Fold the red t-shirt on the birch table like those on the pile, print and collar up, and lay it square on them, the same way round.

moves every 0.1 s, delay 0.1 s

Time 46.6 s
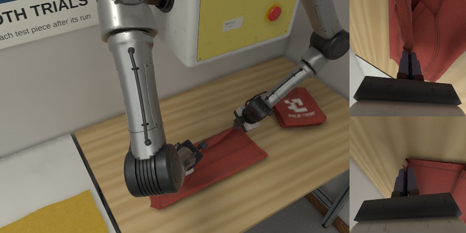C544 R566744486476588541544547424004e631645490 L500736424477588541545547424004e490637351

R501505498 L505517491
R501504499 L503517494
R501504500 L501515497
R501503500 L501512499
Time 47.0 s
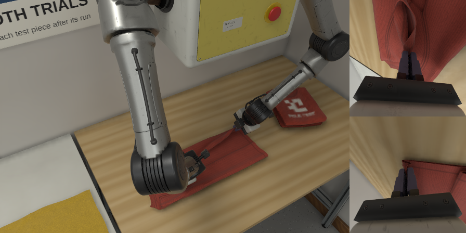C544 R566745486476588540544547424004e630646489 L501743421476588540545547424004e493639353

R500502500 L501507499
L500503499
hold
hold
hold
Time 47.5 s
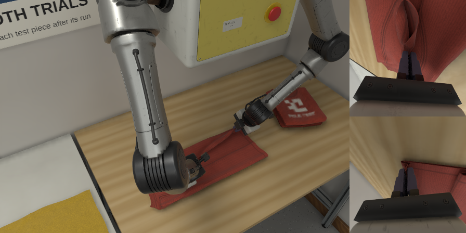C544 R566746486477588540544547424004e630647489 L502745421477588540545547424004e493640355

R501500499e499500503 L501500498
R502501498 L502500496
R502501497 L503500494
R502501495 L504500493
